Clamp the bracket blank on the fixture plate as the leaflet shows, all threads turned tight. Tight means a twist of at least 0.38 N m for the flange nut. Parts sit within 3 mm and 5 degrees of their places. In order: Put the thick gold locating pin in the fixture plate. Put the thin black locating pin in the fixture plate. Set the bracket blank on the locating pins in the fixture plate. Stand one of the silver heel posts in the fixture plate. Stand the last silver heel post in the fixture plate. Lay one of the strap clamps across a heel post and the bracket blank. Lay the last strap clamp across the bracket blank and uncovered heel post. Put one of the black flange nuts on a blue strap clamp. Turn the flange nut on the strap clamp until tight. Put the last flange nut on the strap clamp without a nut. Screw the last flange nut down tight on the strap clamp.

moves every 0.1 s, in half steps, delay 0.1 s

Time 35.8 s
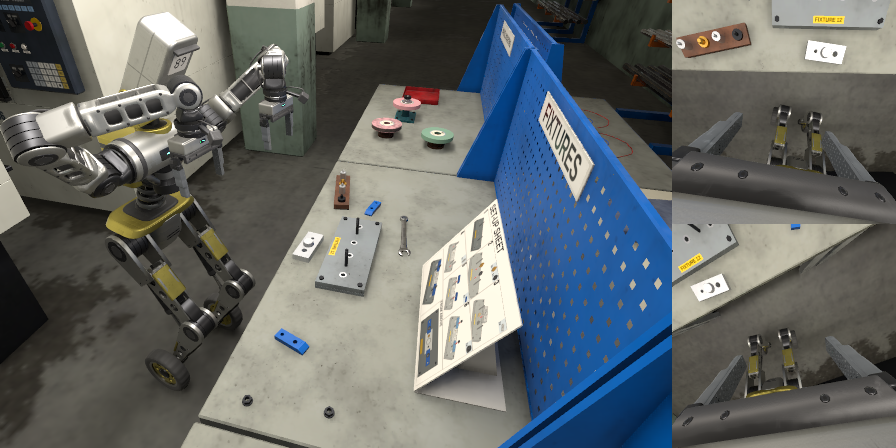C536 R425620453500600500456500410110e361578421 L461625528500600500456500410110e451583599

hold
B504500502
B513500506
B526500512
B539501518
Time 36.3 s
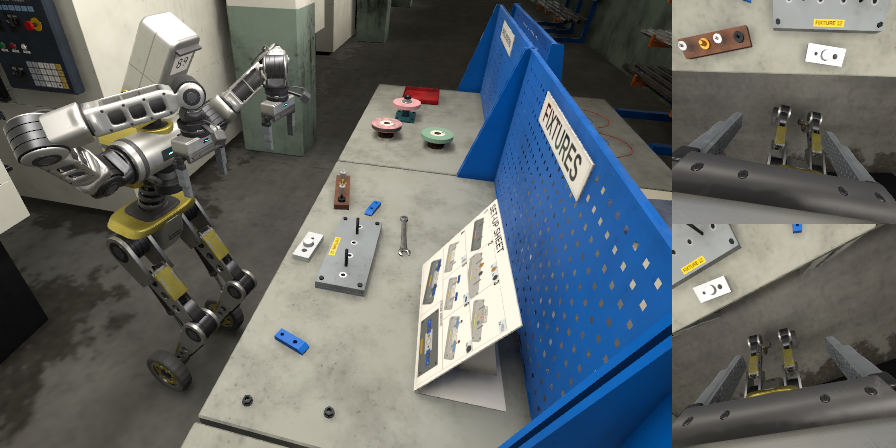C536 R428619453500600500457500410110e364578420 L463625528500600500457500410110e452582599

B550501523
B557501527
B562502530
B565502531
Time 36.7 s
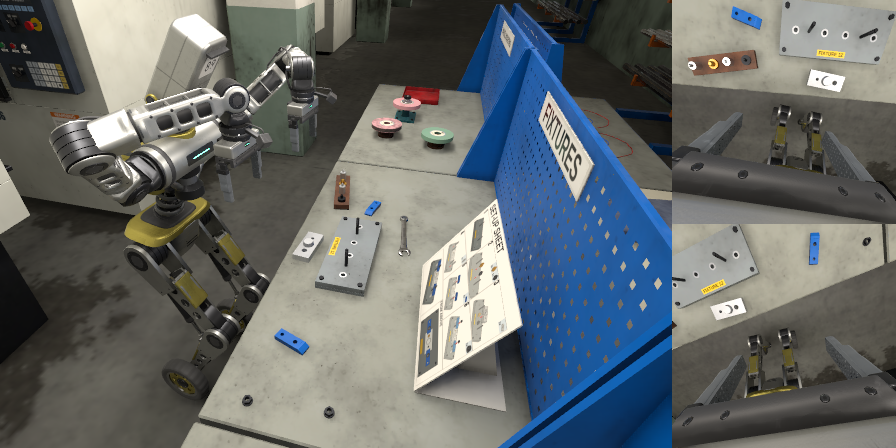C536 R458620448500600500465500407110e398578410 L487625526500600500464500407110e470583596

B564502530
B560501528
B553501525
B544501521
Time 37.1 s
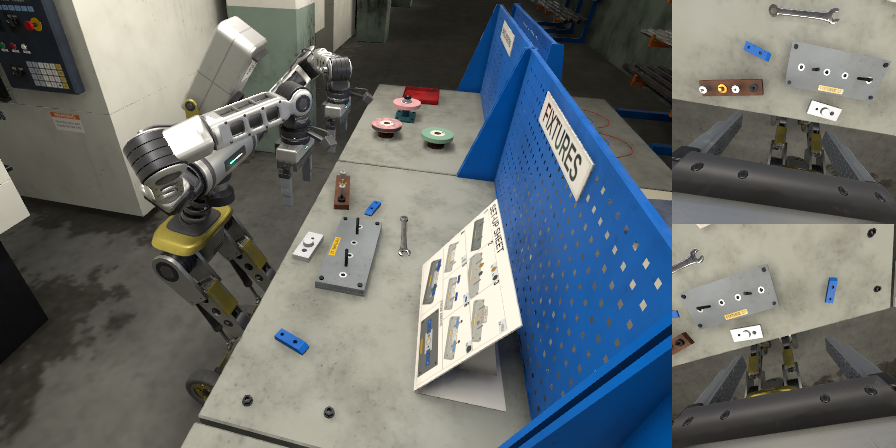C536 R489620446500600500473500404110e432578404 L511625527500600500472500404110e488583594

B532501516
B520501510
hold
hold
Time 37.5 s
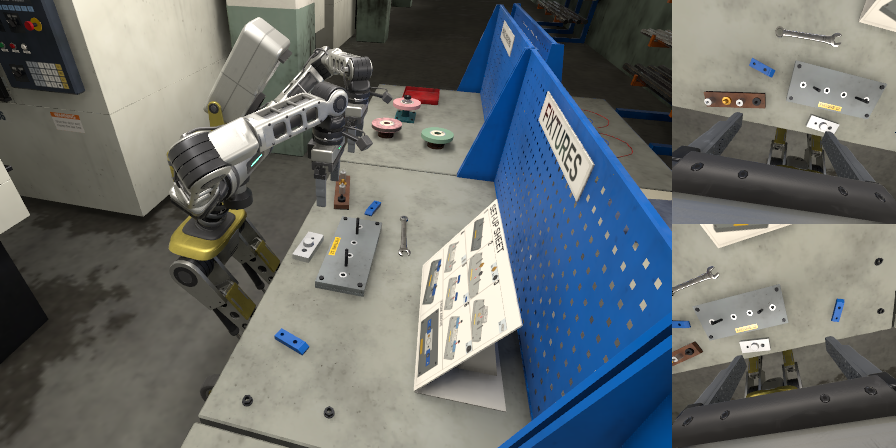C536 R500620446500600500476500403110e444578402 L520625528500600500476500403110e494583595

hold
hold
hold
hold
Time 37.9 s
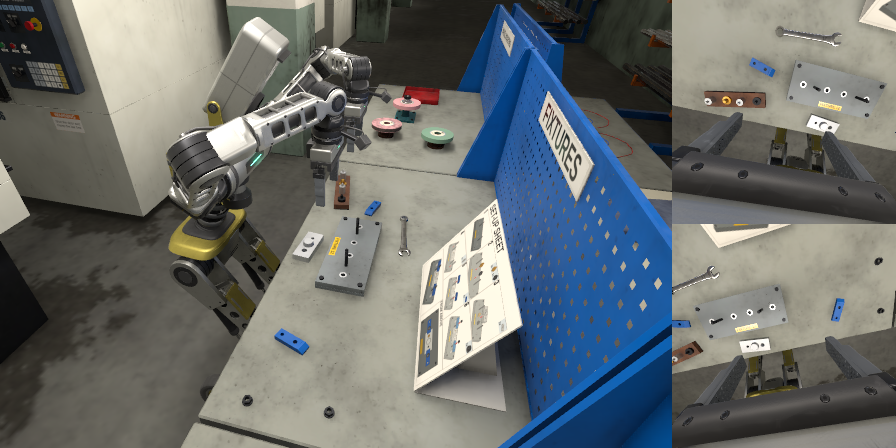C536 R500620447500600500476500403110e444578402 L519625528500600500475500403110e494583595

hold
L498516524500490500492
L493532552500478500479
L489548580500466500500
L488558595500458500487e461554585
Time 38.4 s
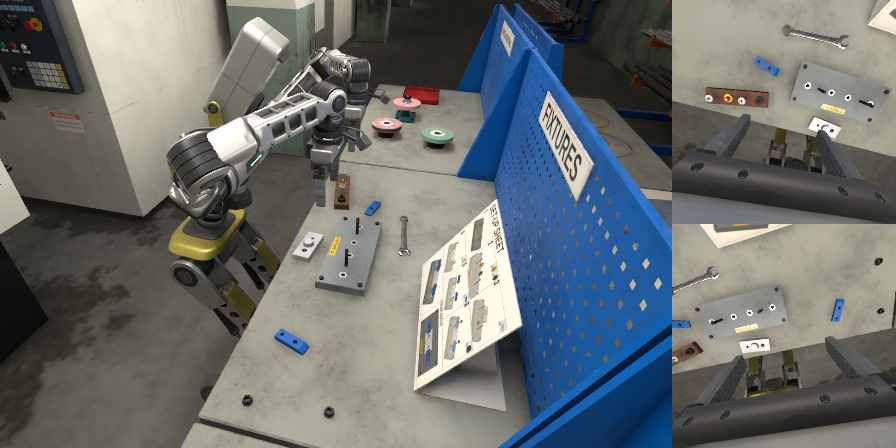C536 R500620446500600500476500403110e444578402 L518630535500600500486500401089e491588604

L485564602500454500500e452566587
L485566602500456500488e450578581
L487570598501458502500e450588574
L488576595501458502490e447598563
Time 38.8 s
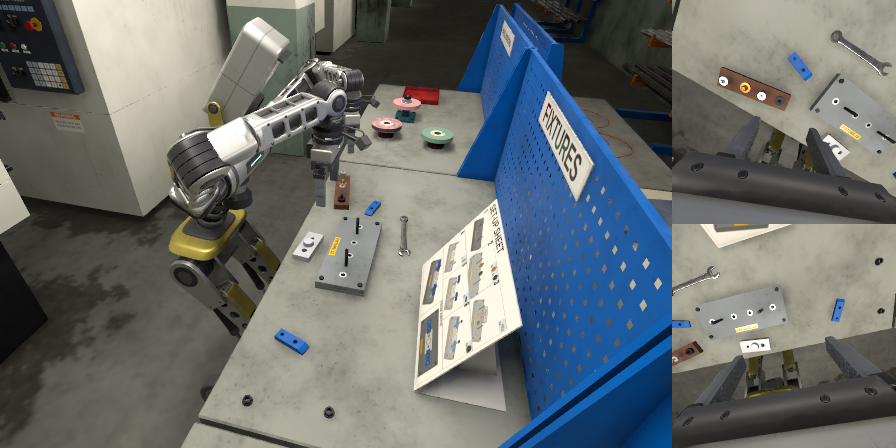C536 R500620447500600500476500403110e444578402 L515643556500600500519499402064e481604621

L486584587500462500500
L489592577500466500495
L493602562501472502500
L494606546503480500500
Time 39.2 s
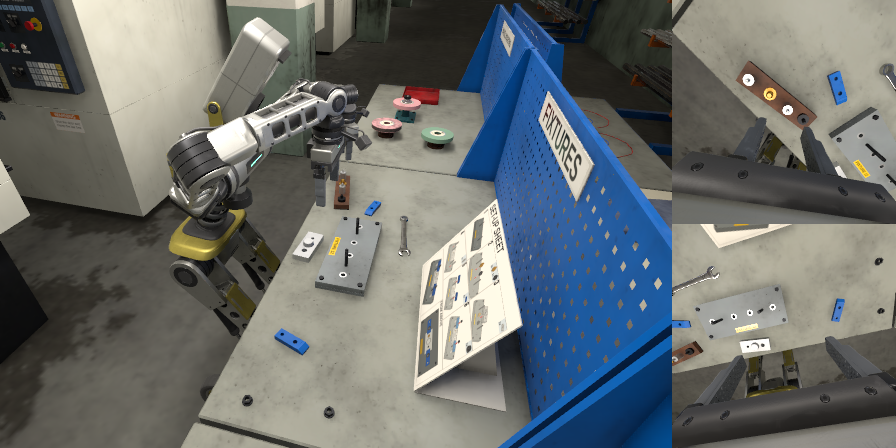C536 R500620447500600500476500403110e444578402 L513659572500600499542499409049e471622629

L496592528502488499500e464536511
L497572512
L498544504
L500520500
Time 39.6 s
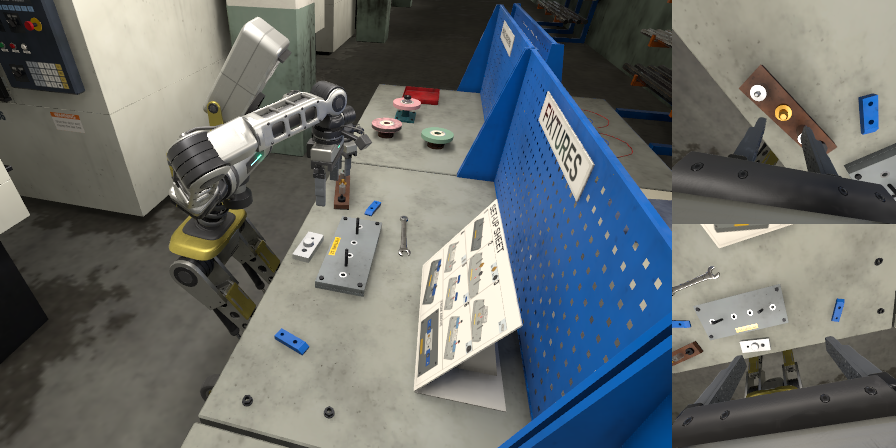C536 R500620447500600500476500403110e444578402 L512680579500600500551500414049e463631632

hold
hold
hold
L503522500
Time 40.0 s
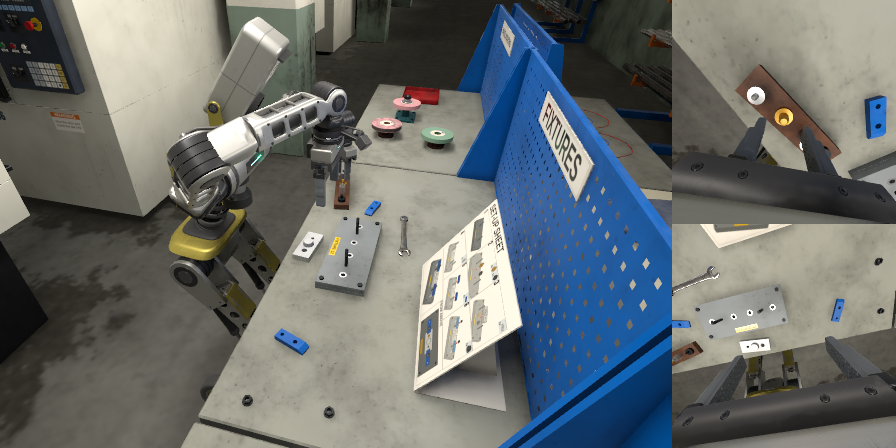C536 R500620447500600500476500403110e444578402 L512682579500600500551500414049e463631632

L504546502
L502552503
L501540502
L500526500
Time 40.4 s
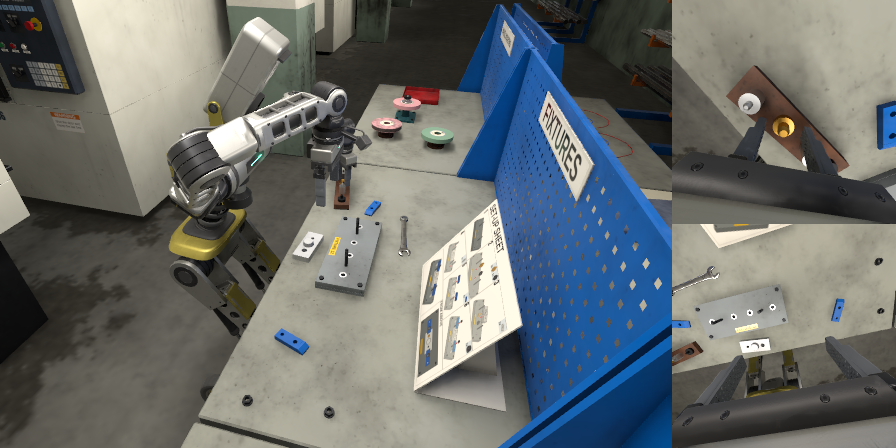C536 R500620447500600500476500403110e444578402 L512690580500600500551500414049e463631632

L500512500
hold
hold
L500500500500498500460
L502500499500500500460
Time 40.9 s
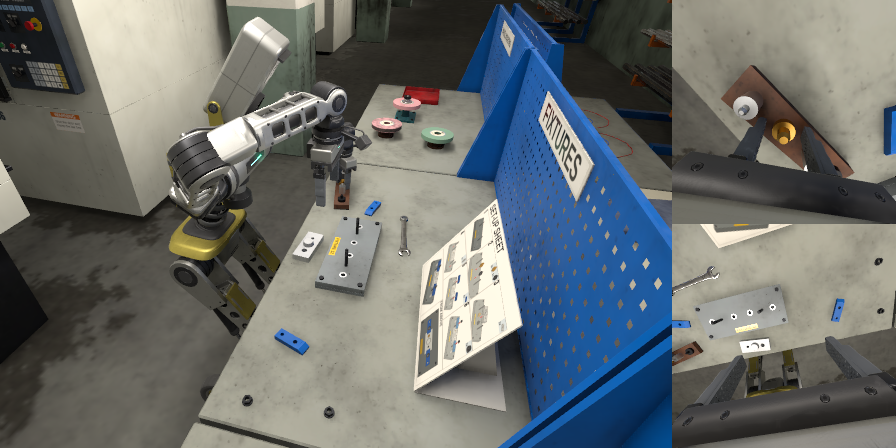C536 R500620447500600500476500403110e444578402 L512693580500600500551500414049e463631632

L502500499500500500460
L500500500500500500490
L500500500500500500490
L500500500500500500490
hold
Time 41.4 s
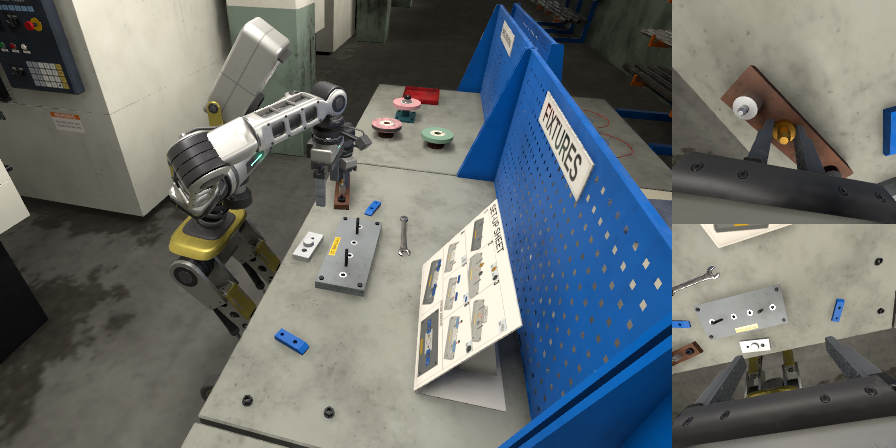C536 R500620447500600500476500403110e444578402 L513693580500600500552500414028e463631632

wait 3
L500478500
L499454498
L501428484
L504416465
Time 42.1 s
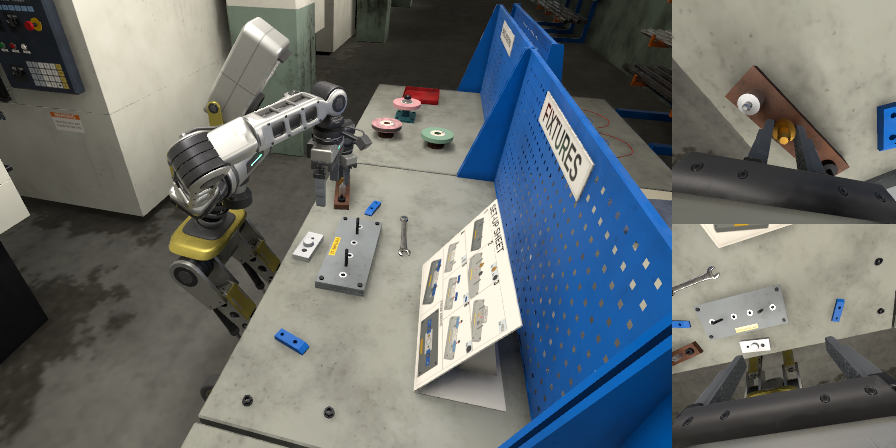C536 R500620447500600500476500403110e444578402 L513688580500600500551500414028e463631632

L507422431
L507438404
L508456388
L510468381
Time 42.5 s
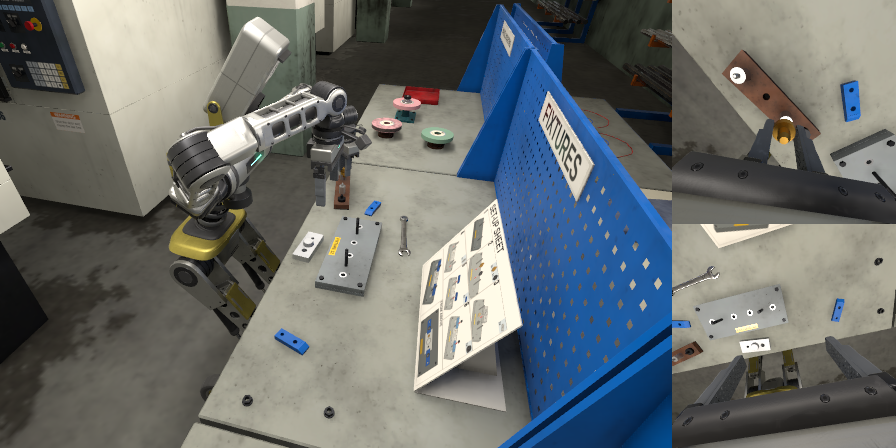C536 R500620447500600500476500403110e444578402 L514672566500600500551500414028e476621627

L511478379
L511484376
L511488376
L511492376
